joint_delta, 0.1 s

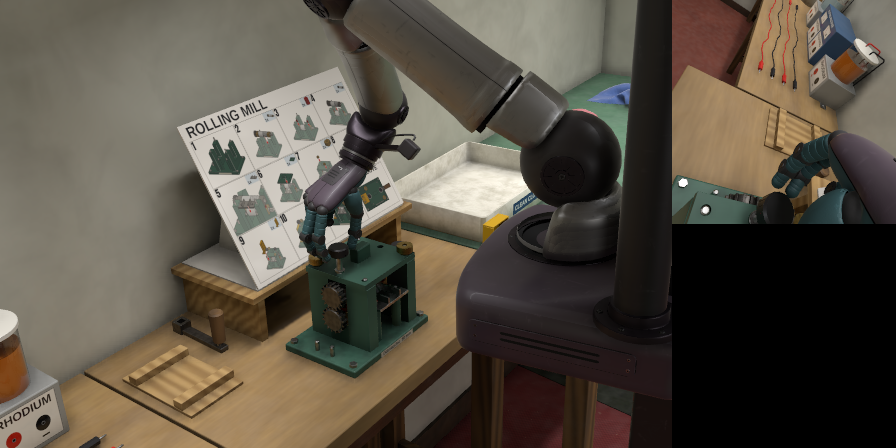R joints -7 53 -49 108 -99 -76 31, 454 -100 185, 0 -1 -100, 45 89 0, 39, tips 15 20 124, 24 74 126, 6 74 125, -10 40 66, -22 39 59. Torso joints 859. Camera -195 950 798, 48 -77 -42, -86 -50 -6

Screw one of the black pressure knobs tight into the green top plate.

R514547519368324391343499t500500500i500501500m500500500r500500499l501500500
